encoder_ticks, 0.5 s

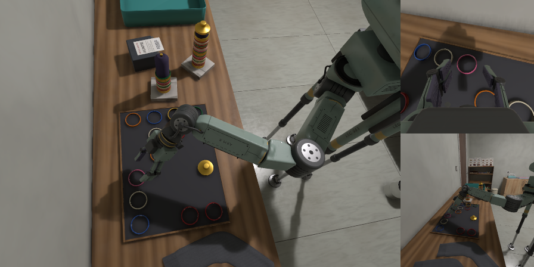R joints -49 97 86 81 117 73 130, 954 146 71, 59 25 -76, 27 -96 -11, 68. Torso joints 559. Base. Camera 881 383 841, -17 -39 -91, -98 20 9
1492,3153,3028,2966,3384,2875,3531,68,559,0,0,2048

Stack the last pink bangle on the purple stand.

1491,3152,3029,2956,3385,2866,3541,68,559,0,0,2048
